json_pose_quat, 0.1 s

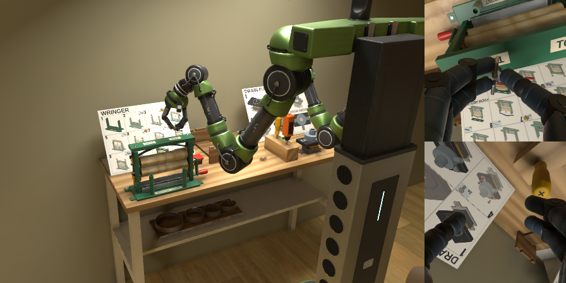R 604 -197 283, 37 2 -93, -74 61 -29, 60, tips 0 -39 145, 12 38 146, -12 38 147. L 478 449 276, 15 2 -99, 35 94 7, 5, tips 0 13 144, 12 -8 146, -12 -8 146. Base. Camera -866 990 840, 81 -43 -40, -46 -89 1
{"right": {"position": [0.604, -0.197, 0.283], "rotation": [0.175, -0.434, 0.880, -0.077], "gripper": 0.060, "thumb": [0.000, -0.039, 0.145], "index": [0.012, 0.038, 0.146], "middle": [-0.012, 0.038, 0.147]}, "left": {"position": [0.478, 0.449, 0.276], "rotation": [0.074, 0.178, 0.981, 0.023], "gripper": 0.005, "thumb": [0.000, 0.013, 0.144], "index": [0.012, -0.008, 0.146], "middle": [-0.012, -0.008, 0.146]}, "base": [0.000, 0.000, 0.000]}

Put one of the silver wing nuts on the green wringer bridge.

{"right": {"rotation": [0.174, -0.434, 0.880, -0.077], "gripper": 0.061, "thumb": [0.000, -0.040, 0.145]}, "left": {"position": [0.479, 0.519, 0.268], "rotation": [0.047, 0.095, 0.994, 0.004], "gripper": 0.000, "thumb": [0.000, 0.005, 0.141], "index": [0.012, -0.002, 0.143], "middle": [-0.012, -0.001, 0.144]}}
